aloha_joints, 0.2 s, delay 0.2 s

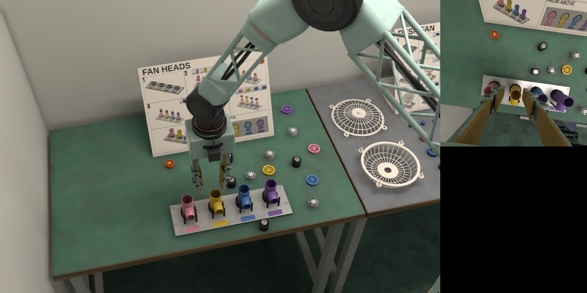R joints 43 47 104 0 29 47, 592 -531 922, 0 0 -100, -100 0 0, 53. Torso joints 215. Base. Camera 758 382 2144, -14 -64 -75, -98 22 -1
[0.758, 0.825, 1.816, 0.002, 0.499, 0.813, 0.30, 0.215, 0.000, 0.000, 0.000]

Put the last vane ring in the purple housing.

[0.794, 0.924, 1.560, 0.002, 0.658, 0.777, 0.30, 0.215, 0.000, 0.000, 0.000]
